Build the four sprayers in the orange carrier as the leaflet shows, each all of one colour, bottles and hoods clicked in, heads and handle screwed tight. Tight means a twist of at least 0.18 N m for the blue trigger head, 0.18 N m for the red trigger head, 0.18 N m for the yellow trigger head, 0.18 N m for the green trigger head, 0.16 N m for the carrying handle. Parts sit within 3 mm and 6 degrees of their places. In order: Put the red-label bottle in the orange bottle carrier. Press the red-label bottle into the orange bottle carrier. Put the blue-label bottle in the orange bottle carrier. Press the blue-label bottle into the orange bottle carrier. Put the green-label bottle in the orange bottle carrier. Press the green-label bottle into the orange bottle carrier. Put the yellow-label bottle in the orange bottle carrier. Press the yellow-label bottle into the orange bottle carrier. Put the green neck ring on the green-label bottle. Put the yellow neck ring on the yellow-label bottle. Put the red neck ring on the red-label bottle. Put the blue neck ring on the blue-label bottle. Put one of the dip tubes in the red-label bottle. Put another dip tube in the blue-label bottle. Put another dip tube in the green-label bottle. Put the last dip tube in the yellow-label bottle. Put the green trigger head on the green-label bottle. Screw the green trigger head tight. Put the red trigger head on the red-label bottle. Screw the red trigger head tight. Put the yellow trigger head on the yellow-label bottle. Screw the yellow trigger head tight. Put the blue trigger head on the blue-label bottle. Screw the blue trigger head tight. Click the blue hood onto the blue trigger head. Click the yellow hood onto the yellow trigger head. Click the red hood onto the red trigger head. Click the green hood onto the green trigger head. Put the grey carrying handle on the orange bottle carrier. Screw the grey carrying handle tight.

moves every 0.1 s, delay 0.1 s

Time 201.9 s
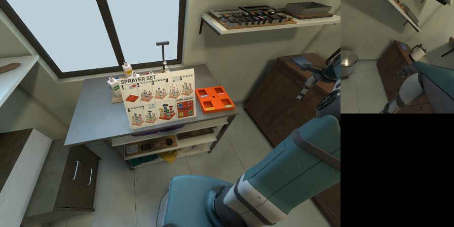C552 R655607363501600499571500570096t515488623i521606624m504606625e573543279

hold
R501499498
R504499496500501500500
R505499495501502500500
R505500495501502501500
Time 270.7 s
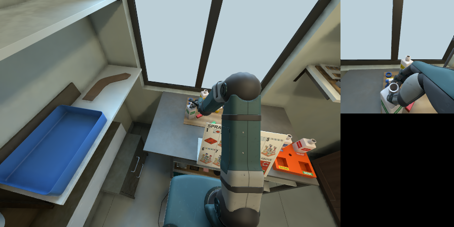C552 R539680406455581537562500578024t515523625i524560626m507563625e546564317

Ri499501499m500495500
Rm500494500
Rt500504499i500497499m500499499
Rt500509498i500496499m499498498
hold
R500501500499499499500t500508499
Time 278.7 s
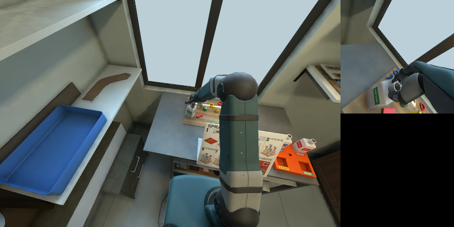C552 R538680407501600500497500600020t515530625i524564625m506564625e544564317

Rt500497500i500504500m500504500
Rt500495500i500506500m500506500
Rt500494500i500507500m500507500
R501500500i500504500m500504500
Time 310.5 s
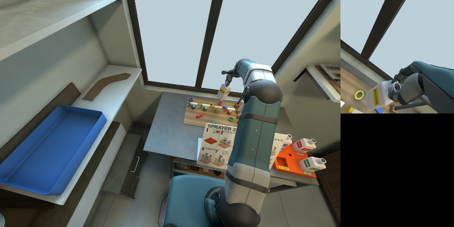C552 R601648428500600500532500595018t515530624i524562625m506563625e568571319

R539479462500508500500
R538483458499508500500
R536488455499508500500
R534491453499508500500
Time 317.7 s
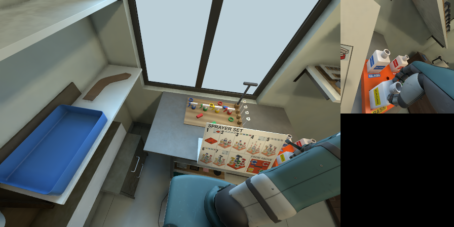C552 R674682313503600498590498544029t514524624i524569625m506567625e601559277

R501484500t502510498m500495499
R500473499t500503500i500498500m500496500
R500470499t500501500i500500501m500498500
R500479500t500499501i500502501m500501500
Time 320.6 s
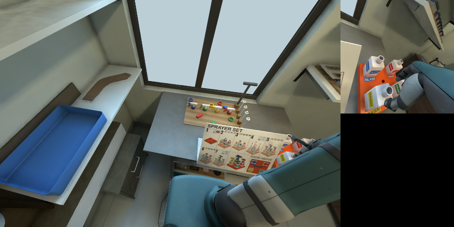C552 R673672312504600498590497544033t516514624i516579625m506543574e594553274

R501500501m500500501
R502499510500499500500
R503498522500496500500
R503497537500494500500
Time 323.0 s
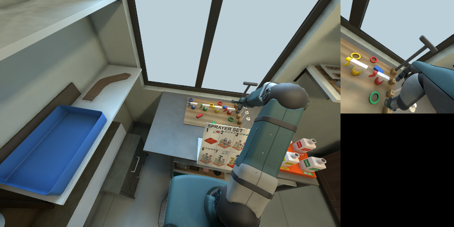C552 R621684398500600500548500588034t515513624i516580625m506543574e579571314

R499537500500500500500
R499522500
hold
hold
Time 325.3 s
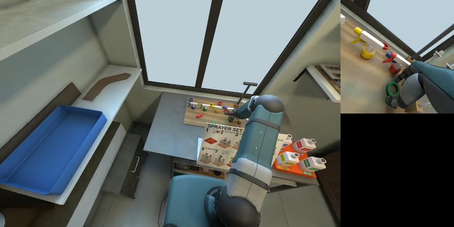C552 R620712398500600500548500588026t515518625i515573626m506543574e584590323

Rt500505500i500493500
Rt500502499i500496499
Rt500506499i501493498m500500499
Rt500510498i501489497m500500497
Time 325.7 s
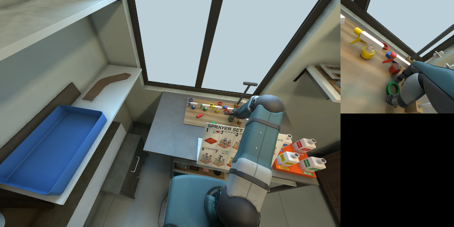C552 R621712398500600501548499588023t515520625i515571626m506543574e584590323

Rt501512498i502488497
Rm500500497
Rm500500497
Rt500511498m500500497
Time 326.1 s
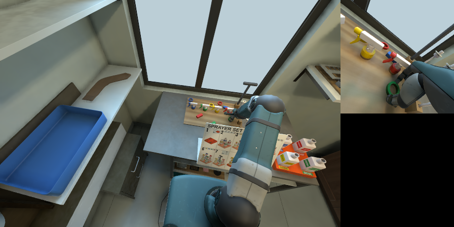C552 R620712398500600500548500588022t516520624i516570625m506543571e584591323

hold
Ri501490498m500500497
R500501499
R499490497m500500497
R497477493
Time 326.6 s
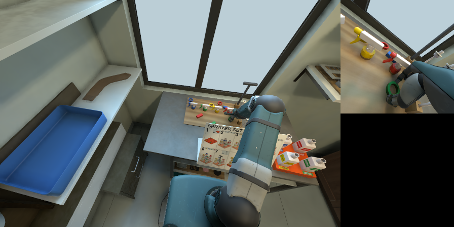C552 R620712398500600500548500588022t515521624i516570625m506544566e584590323

R494462486t501511498m500501498
R491454479
R489451476
R489450476t502511498m500501499
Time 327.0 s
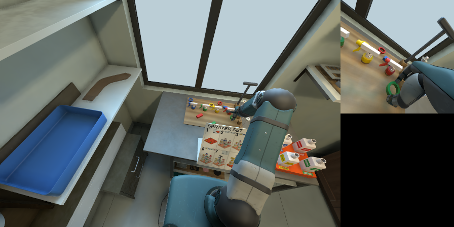C552 R618698393501600500548499588022t515521624i516570625m506544564e581577317

R489450476499501501500
R489450475
R489451474
R489450474
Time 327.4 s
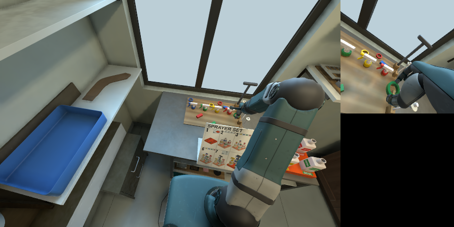C552 R613677382500600500549500587022t516521624i516570625m506545563e574559304

R492451473500501500500
R495452470500503500500
R501455466499504501500
R507459462499506501500
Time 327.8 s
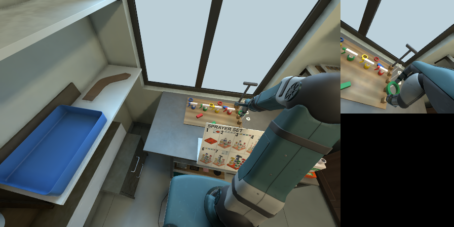C552 R610657371501600501550499586022t516521624i516570625m506545563e566545288

R515466458499508500500
R522473456499509500500
R529480455499511500500
R534487454499513500500
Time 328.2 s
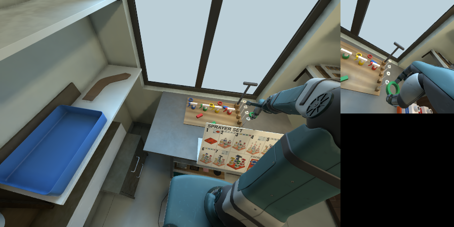C552 R615642354500600501559499581022t516521624i516570625m506545563e559537271

R538493455499513500500
R541497455499514500500
R542499455499514500500
R542500455499514500500
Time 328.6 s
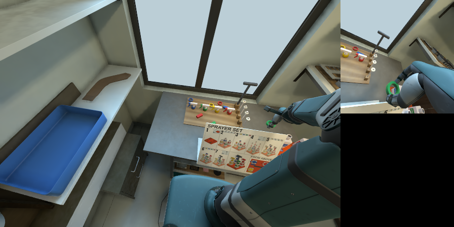C552 R629639337500600501573499568022t516521624i516570625m506545563e558536264

R542500454499514500500
R542500454499514500500
R542501455499513499500
R543503456500513499500
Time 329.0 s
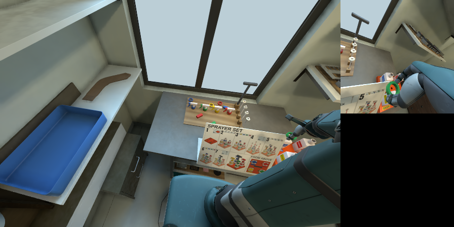C552 R645639319499600500585500552022t516521624i516570625m506545563e561536262

R546505459500512499500
R548509463499511500500
R550515469499509500500
R551520476500508499500
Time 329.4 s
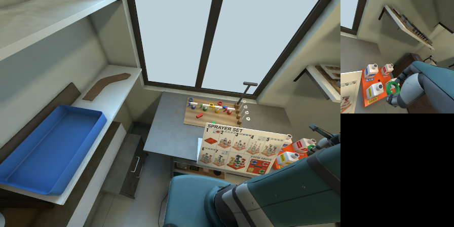C552 R663641304500600500593500537022t516521624i516570625m506545563e570538262

R551525485500506499500
R549529494
R547533504
R545535509
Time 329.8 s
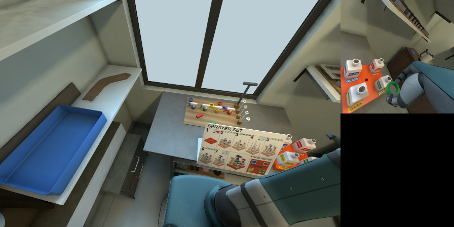C552 R683651298499600500596501529022t516521624i516570625m506545563e588547265

R543536512
R539535512
R529530509
R518524506
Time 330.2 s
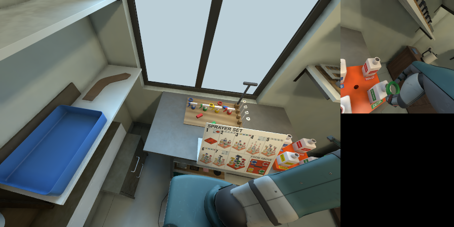C552 R701665303499600500596501529022t516521624i516570625m506545563e605562270

R509514503
hold
hold
hold
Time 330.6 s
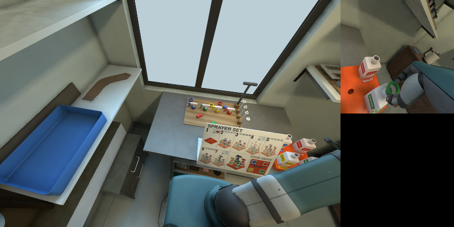C552 R706672305500600500596500529022t516521624i516570625m506545563e610568272

R502504500498500505500
R503508500497499509500
R503510500497499508500
R501508500
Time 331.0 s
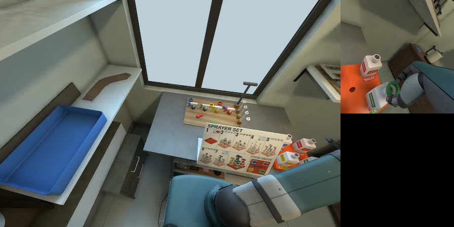C552 R706673304494600497595507530022t516521624i516570625m506545563e612571272

R498505500500500500500
R497503500501500497500
R497504499502500493500
R498507499503500491500
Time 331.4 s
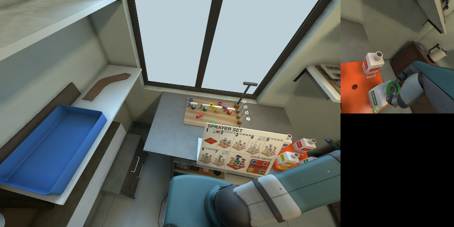C552 R706676304492600497595509530022t516521624i516570625m506545563e613572273

R498512499502500493500
R499515500
R500511500
hold
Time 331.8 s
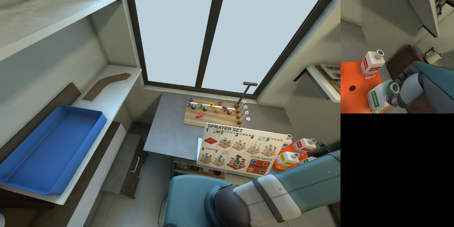C552 R705680304501600499595499530022t516521624i516570625m506545563e613572273

R500500500
hold
Rt501508499i500492499
Rt500503500i500497500
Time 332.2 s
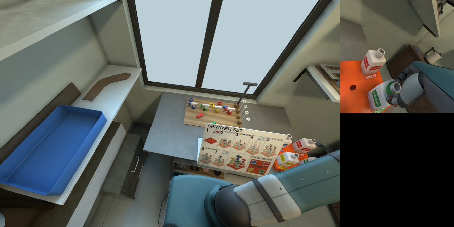C552 R705681304501600499595499530022t516521624i516570625m506545563e613573273

Rt500499500i500501500
Rt500497500i501503500
Rt500495500i500505500
Rt500495500i500507500m500499505
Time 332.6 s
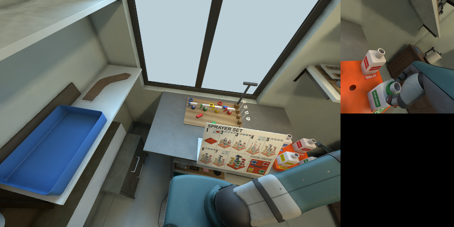C552 R705681304501600499595499530025t516519624i515572626m506545563e613573273

Rt500498500i500505500m500500506
Rm500500506
Rm500500505
Rm500499505
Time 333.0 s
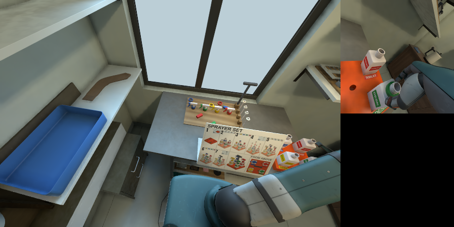C552 R705681304501600499595499530032t516515624i515578626m506545569e613573273

hold
hold
R499490501
R498480502t500498500i500502500
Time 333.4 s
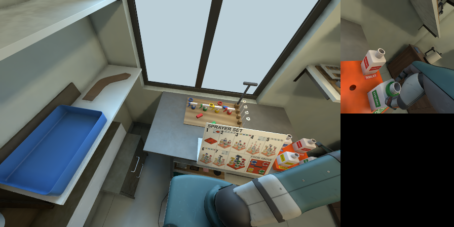C552 R705681304501600499595499530031t516515624i515579626m506544574e613573273

R492480509500498500500
R484486518500496500500
R475490529500494500500
R468490537500492500500
